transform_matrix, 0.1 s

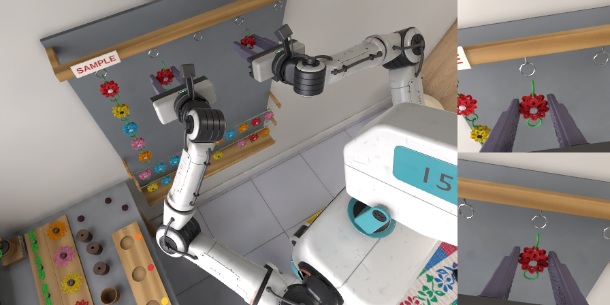R 572 -116 626, 90 -23 -37, -24 -97 0, 45. L 631 113 625, 90 -23 -38, -25 -97 0, 45. Base. Camera 144 354 1190, 34 -33 -88, -69 -73 0
right matrix: 0.360 -0.244 0.901 0.572 -0.092 -0.970 -0.225 -0.116 0.928 -0.002 -0.372 0.626; gripper: 0.045
left matrix: 0.365 -0.247 0.898 0.631 -0.090 -0.969 -0.230 0.113 0.927 0.003 -0.376 0.625; gripper: 0.045
base: 0.000 0.000 0.000

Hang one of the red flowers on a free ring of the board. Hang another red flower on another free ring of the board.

right matrix: 0.359 -0.244 0.901 0.578 -0.092 -0.970 -0.226 -0.118 0.929 -0.002 -0.371 0.627; gripper: 0.043
left matrix: 0.364 -0.247 0.898 0.631 -0.090 -0.969 -0.230 0.115 0.927 0.003 -0.375 0.626; gripper: 0.043
